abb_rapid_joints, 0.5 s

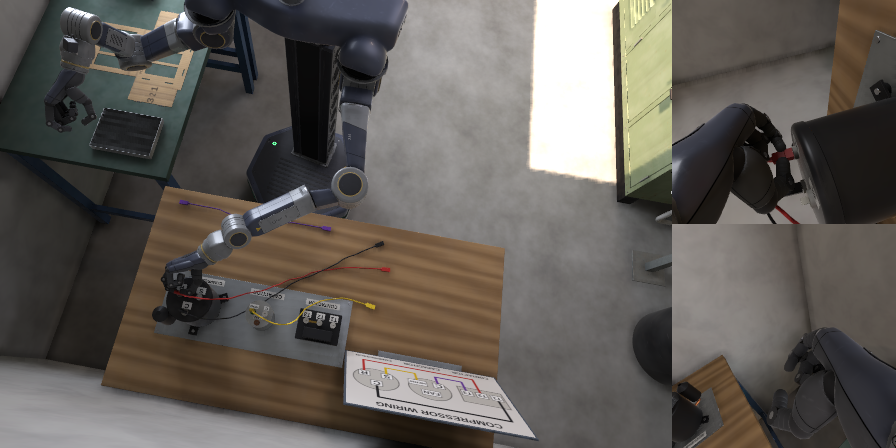R joints 68 66 -30 108 62 -92 68, 499 -361 346, 51 57 -64, 74 -67 0, 13, tips 17 27 107, 18 67 108, 6 44 74, -10 40 66, -21 39 59. L joints 12 80 -90 55 50 -18 -35, 760 -20 156, 87 10 -48, -14 99 -5, 0, tips 16 -38 105, 18 -60 109, 7 -46 62, -10 -43 56, -22 -42 51. Torso joints 542. Base. Camera 823 381 1360, -31 -8 -95, -37 93 5
T_ROB_R: MoveAbsJ [68.1,65.5,-29.8,107.5,62.0,-92.5,67.9], vmax, fine, tool0;
T_ROB_R: g_MoveTo 13.1;
T_ROB_R: Set_thumb [17.3,27.1,106.6];
T_ROB_R: Set_index [17.8,66.8,107.8];
T_ROB_R: Set_middle [6.0,43.6,74.0];
T_ROB_R: Set_ring [-10.0,40.1,66.1];
T_ROB_R: Set_little [-21.0,39.1,59.2];
T_ROB_L: MoveAbsJ [12.3,80.2,-90.2,55.2,49.6,-17.8,-35.0], vmax, fine, tool0;
T_ROB_L: g_MoveTo 0.1;
T_ROB_L: Set_thumb [15.9,-37.5,105.2];
T_ROB_L: Set_index [18.2,-59.8,109.1];
T_ROB_L: Set_middle [6.5,-45.5,62.2];
T_ROB_L: Set_ring [-10.1,-43.1,55.8];
T_ROB_L: Set_little [-22.0,-41.9,50.7];
Set_torso [542.4];
Set_base [0.0,0.0,0.0];

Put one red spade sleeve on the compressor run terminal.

T_ROB_R: MoveAbsJ [68.1,65.4,-29.9,107.5,62.0,-92.4,67.8], vmax, fine, tool0;
T_ROB_R: g_MoveTo 13.0;
T_ROB_R: Set_thumb [17.4,27.2,106.9];
T_ROB_R: Set_index [17.7,66.9,107.8];
T_ROB_R: Set_middle [6.0,43.7,73.6];
T_ROB_R: Set_ring [-10.1,40.2,66.3];
T_ROB_R: Set_little [-20.6,39.1,59.2];
T_ROB_L: MoveAbsJ [12.4,79.3,-89.9,55.3,48.4,-17.4,-34.8], vmax, fine, tool0;
T_ROB_L: g_MoveTo 5.5;
T_ROB_L: Set_thumb [16.2,-33.2,105.4];
T_ROB_L: Set_index [18.0,-63.8,109.2];
T_ROB_L: Set_middle [6.6,-45.5,62.3];
T_ROB_L: Set_ring [-10.2,-43.1,55.9];
T_ROB_L: Set_little [-22.2,-41.8,50.8];
Set_base [0.1,-0.1,0.0];
